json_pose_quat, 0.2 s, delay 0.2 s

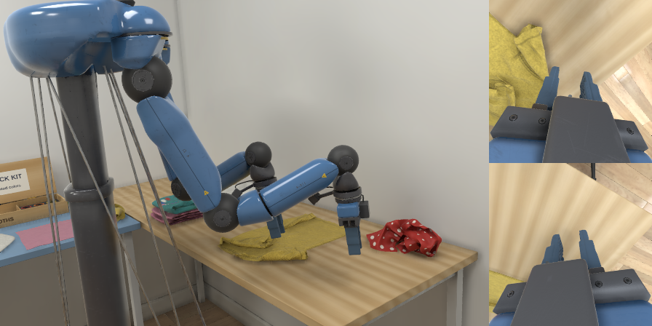R 545 -289 912, 9 -4 -99, -47 -88 -1, 29. L 388 -115 912, 15 -17 -97, -47 -88 9, 36. Base. Camera 122 -1303 1368, 15 97 -20, 98 -17 -7
{"right": {"position": [0.545, -0.289, 0.912], "rotation": [0.010, 0.969, -0.241, 0.051], "gripper": 0.029}, "left": {"position": [0.388, -0.115, 0.912], "rotation": [0.067, 0.965, -0.235, 0.092], "gripper": 0.036}, "base": [0.000, 0.000, 0.000]}

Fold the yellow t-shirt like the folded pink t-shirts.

{"right": {"position": [0.543, -0.284, 0.912], "rotation": [0.009, 0.970, -0.236, 0.051]}, "left": {"position": [0.389, -0.107, 0.913], "rotation": [0.066, 0.966, -0.231, 0.092]}, "base": [0.000, 0.000, 0.001]}
